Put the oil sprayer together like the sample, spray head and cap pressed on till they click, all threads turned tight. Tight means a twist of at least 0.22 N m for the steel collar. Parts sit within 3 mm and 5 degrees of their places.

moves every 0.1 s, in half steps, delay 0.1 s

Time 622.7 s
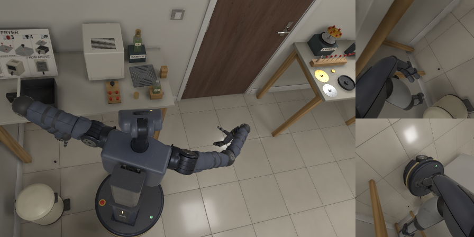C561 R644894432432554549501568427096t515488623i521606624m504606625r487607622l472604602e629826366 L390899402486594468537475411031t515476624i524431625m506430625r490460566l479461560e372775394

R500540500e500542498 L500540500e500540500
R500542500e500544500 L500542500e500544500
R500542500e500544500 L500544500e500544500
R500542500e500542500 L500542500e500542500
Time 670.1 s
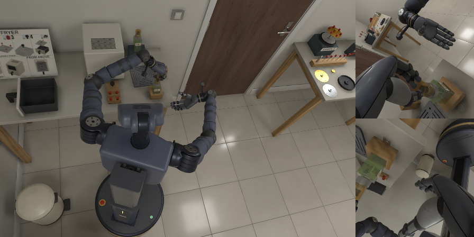C561 R559838464404473489474596486096t515488623i521606624m504606625r487607622l472604602e603823394 L528824492503599515400502507012t514470625i524439626m507447625r490460566l479461560e438795450

Lt503479494i498506497m499505496r500499498l500499498
Lt504468489i498510495m499509494r500500497l501500497
L494530504t505467487i498513495m499509494r500500498l501500498
L496516504t504475492i498511497m500501499l501500500
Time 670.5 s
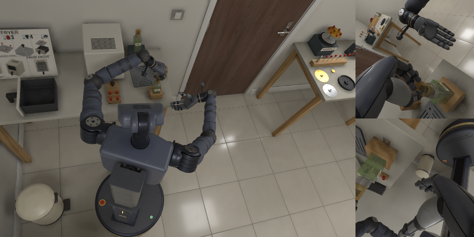C561 R559838464404473489474596486096t515488623i521606624m504606625r487607622l472604602e603823394 L528825492503599515400502507008t513470625i524439625m506454621r490460564l479461558e438795450

L498500504t502489497i499505499m501488504r500500501l500500502
L498478500t502499500i500501500m501481506r500500502
L494456492t502502500i500501499m501484504r500500502l500500502
L482436471i500498500
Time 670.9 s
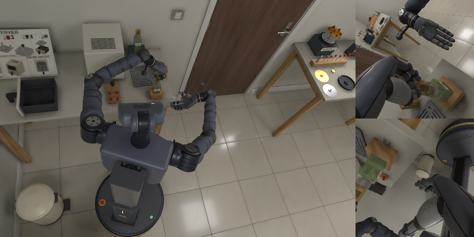C561 R559839465404473489474596485096t515488623i521606624m504606625r487607622l472604602e603824394 L528823492502599513400501507005t515463623i524440625m506446623r490460565l479461559e438794450

L471428452t500503500m500497501e460468499
L465430446
L467438450
L475454459
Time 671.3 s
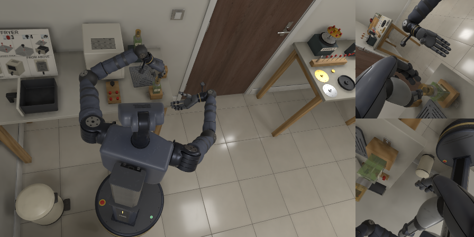C561 R559839465404473489474596485096t515488623i521606624m504606625r487607622l472604602e603823394 L523810485502599514400501507015t515468624i524438625m506438625r490460566l479461560e431788450

L484468473
L491484487
hold
L500500500
